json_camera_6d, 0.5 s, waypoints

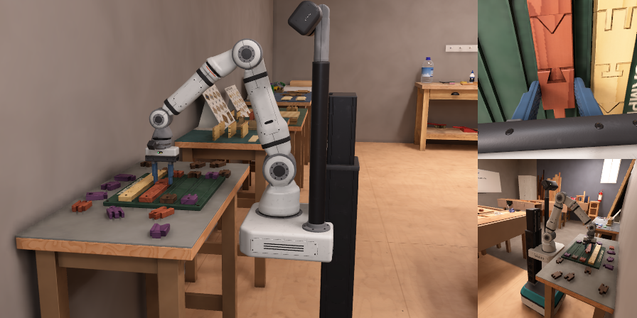R -269 77 1868, 0 98 21, -99 -3 16, 43. Base. Camera 505, 0 -98 -21
{"arm": {"position": [-0.269, 0.077, 1.868], "rotation": [-0.165, 0.203, -0.965, -0.986, -0.033, 0.161], "gripper": 0.043}, "base": [0.000, 0.000, 0.000]}

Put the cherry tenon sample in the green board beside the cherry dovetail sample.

{"arm": {"position": [-0.269, 0.083, 1.870], "rotation": [-0.165, 0.203, -0.965, -0.986, -0.034, 0.161], "gripper": 0.054}, "base": [0.000, 0.000, 0.000]}
